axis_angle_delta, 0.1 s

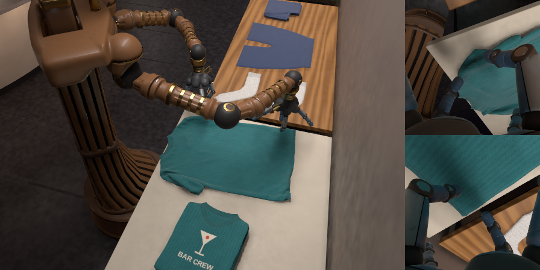R 789 -431 900, -2 1 -100, 51 86 0, 59, tips 0 -40 179, 144 0 160, 0 39 179, -146 0 157. L 466 -106 900, -5 -20 -98, 98 -21 0, 59, tips 0 39 179, 146 0 157, 0 -40 179, -147 0 157. Base. Camera -85 -1454 2131, 27 64 -72, 92 -39 0

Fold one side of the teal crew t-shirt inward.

right position: 2.1 0.5 -1.0; rotation: -0.23 -0.18 -0.96 3.6; gripper: 6.0; thumb: 0.0 0.0 0.0; index: 0.3 0.0 -0.3; middle: 0.0 0.0 0.0; ring: 0.0 0.0 0.0
left position: 0.0 -0.4 -0.2; rotation: -0.39 -0.05 -0.92 2.3; gripper: 6.0; thumb: 0.0 0.0 0.0; index: 0.0 0.0 0.0; middle: 0.0 0.0 0.0; ring: 0.1 0.0 0.1
base: 0.0 0.0 0.0
